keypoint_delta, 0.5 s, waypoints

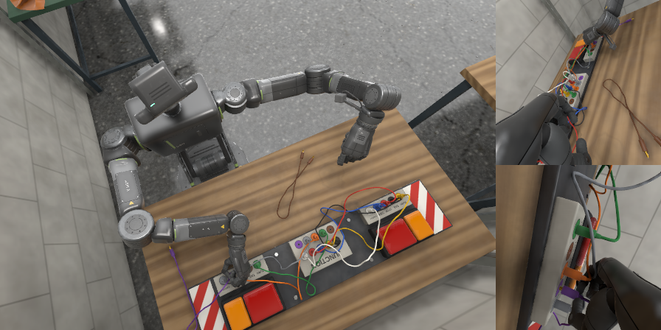R -100 878 -143, -60 42 -68, 75 0 -66, 1, tips 17 34 106, 19 56 108, 6 43 72, -10 40 65, -21 39 59. L 296 739 279, 0 100 0, 37 0 93, 15, tips 17 -25 106, 17 -68 108, 6 -43 75, -10 -40 66, -21 -39 60. Base. Camera 1781, -3 95 31, 100 4 0

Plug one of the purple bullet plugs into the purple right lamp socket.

R498509502508501495501499501t505529479i506474479m500500494r500500494l501500496 L500500500502500505498500496t500499500i500500500m500500500r500500500l500501500 B500500500
